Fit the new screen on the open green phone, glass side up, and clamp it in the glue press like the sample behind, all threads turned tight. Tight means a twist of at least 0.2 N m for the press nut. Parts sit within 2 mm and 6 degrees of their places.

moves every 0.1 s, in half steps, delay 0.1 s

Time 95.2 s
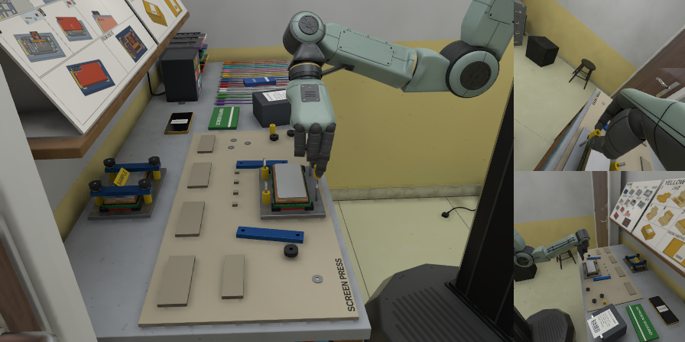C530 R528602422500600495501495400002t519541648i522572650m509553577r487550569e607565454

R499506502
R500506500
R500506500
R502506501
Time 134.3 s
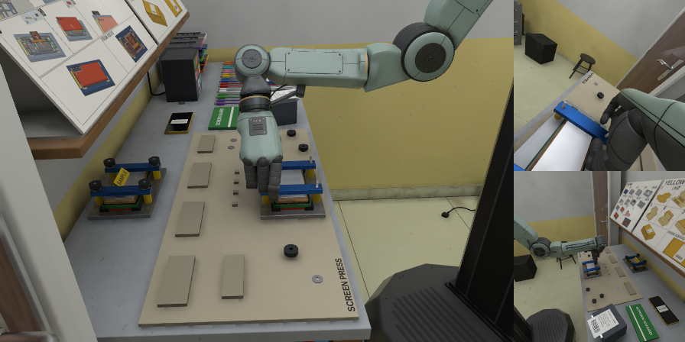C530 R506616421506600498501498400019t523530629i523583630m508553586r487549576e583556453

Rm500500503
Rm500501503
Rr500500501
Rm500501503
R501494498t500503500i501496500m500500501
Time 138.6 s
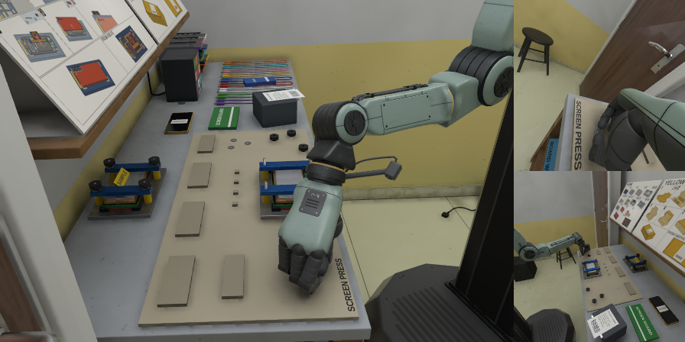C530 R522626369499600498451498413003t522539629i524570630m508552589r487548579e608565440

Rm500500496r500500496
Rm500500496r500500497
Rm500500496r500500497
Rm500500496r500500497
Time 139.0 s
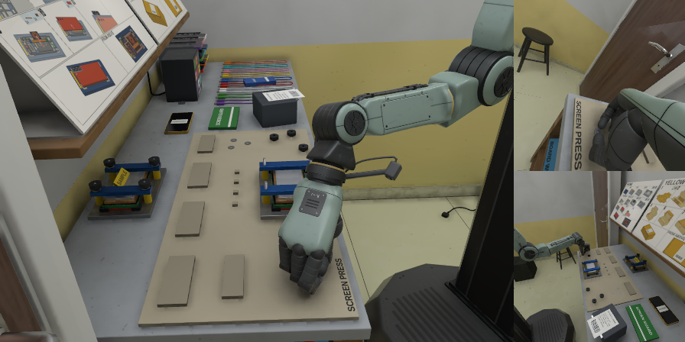C530 R522626369499600498451498413003t522539629i524570630m508552585r487549575e608565440

R499500502m500500496r500501497
R499492504
R497484510m500500496r500501497
R490478524
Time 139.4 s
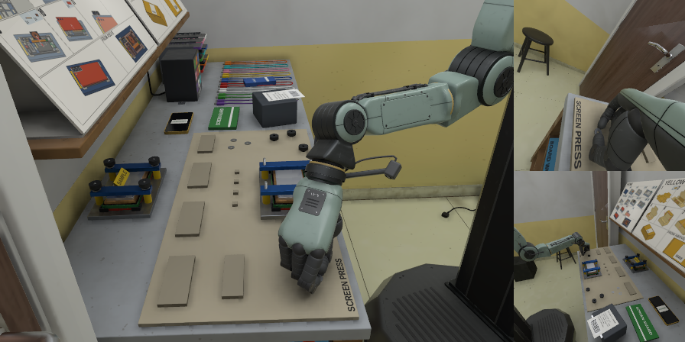C530 R522625369499600498451498413003t522539629i524569631m508553579r487549571e608565440

R485478541
R478476558m500502498r500501498
R472472571
R468468582
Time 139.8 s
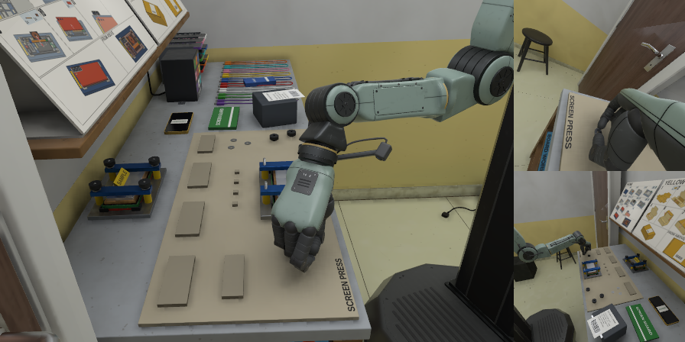C530 R518620380499600498451498413003t522539629i524569631m508554576r487550568e608565444

R466466590
R465466594
R463466593
R464468587
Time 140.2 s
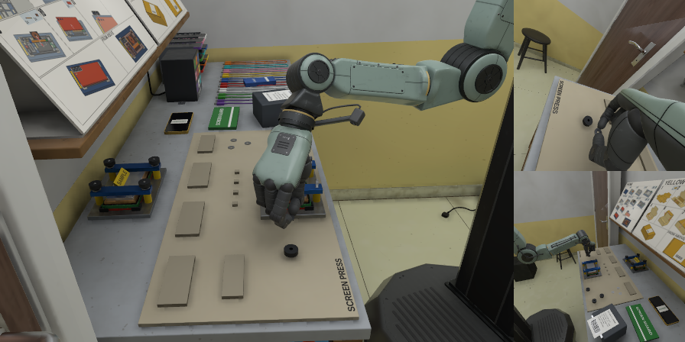C530 R510612400499600498451497413004t522539629i524569631m508555575r487551567e604564448

R466474582
R472484571
R478492556
R486504538
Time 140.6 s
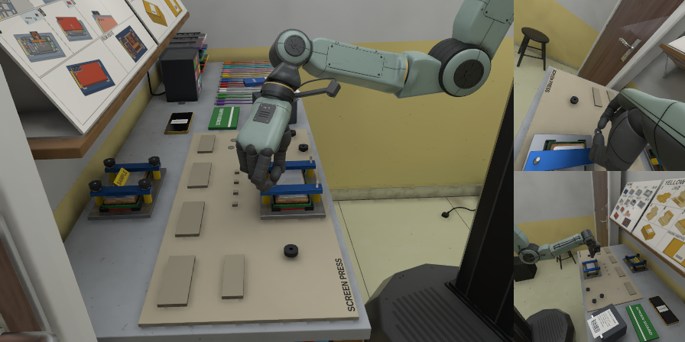C530 R503607417499600498451497413004t522539629i524569631m508555575r487551567e599563452

R491512522
hold
R499502502
hold
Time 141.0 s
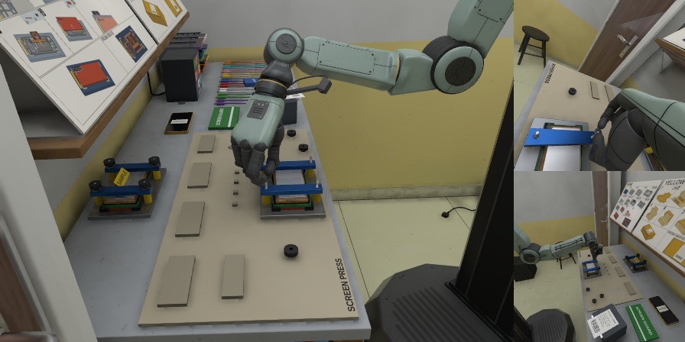C530 R502609422499600498451498413004t522539629i524569631m508555575r487551567e598563453

hold
R500504500
R502508501501500503500
R502508501
R500506500
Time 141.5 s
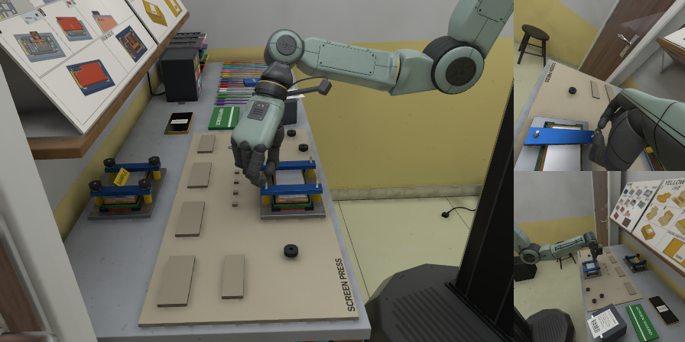C530 R502610422498600499451498413004t522539629i524569631m508555575r487551567e599563453

R500506500
R500508500
R500506500
hold
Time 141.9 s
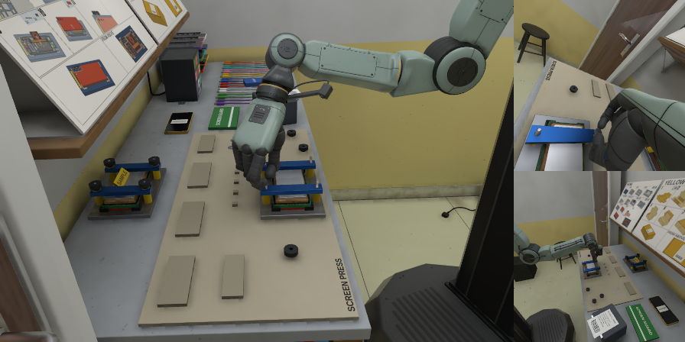C530 R502612422498600499451498413004t522539629i524569631m508555575r487551567e599563453

hold
R500506500
R500514500
R500514500
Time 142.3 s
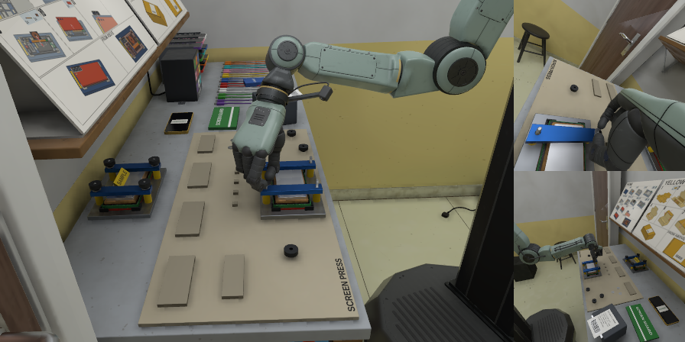C530 R502613422498600499451498413004t522539629i524569631m508555575r487551567e599563453

R500510500
hold
hold
hold
R500500500t500502499i500498499
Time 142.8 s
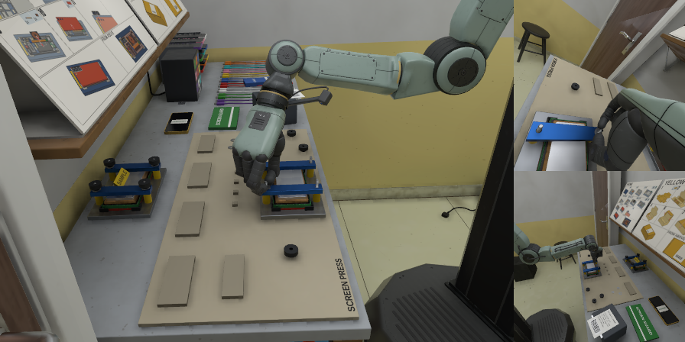C530 R502615422498600499451498413004t522539629i524569631m508555575r487551567e599563453

Rt501500500i500499500
Rt500499500i500501500
hold
Rt500498500i500502500
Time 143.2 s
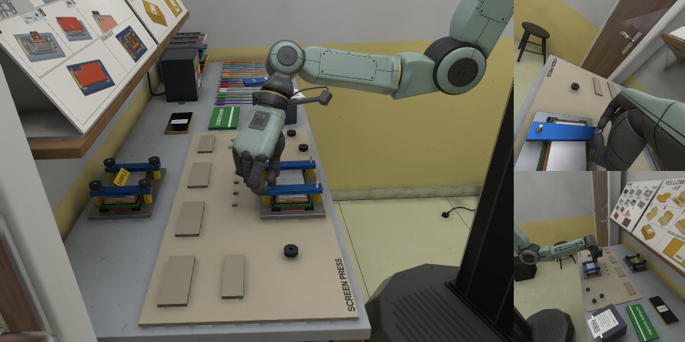C530 R502615422498600499451498413005t522539629i524570631m508555575r487551567e599563453

Rt500496500i499506500m500499506r500499505
Rt500495500i499507500m500497509r500499506
Rt500497500m500498509r500499506
Rt500499500m500500507r500499507
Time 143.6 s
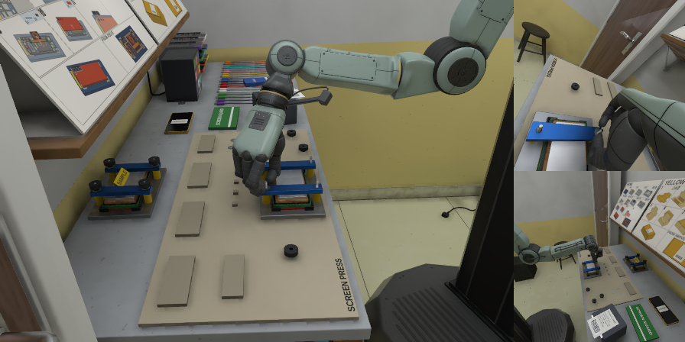C530 R502615422498600499451498413010t522535629i524576631m508552582r487550572e599563453

Rt500501500m500501505r500499506
Rm500500504
Rm500500502r500500502
Rm500500501
hold
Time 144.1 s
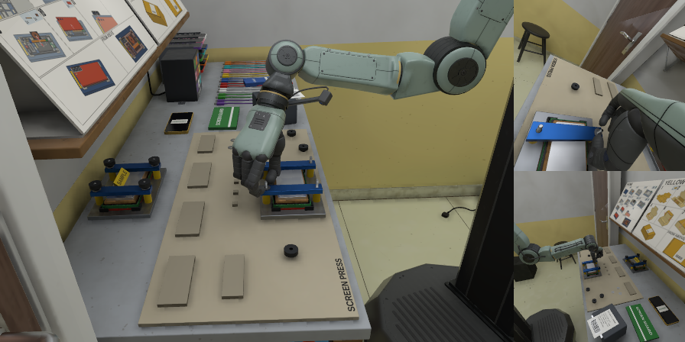C530 R502615422498600499451498413011t522535629i523578631m508552589r487549579e599563453

hold
R499482502
R500466508
R496462534
R491466562
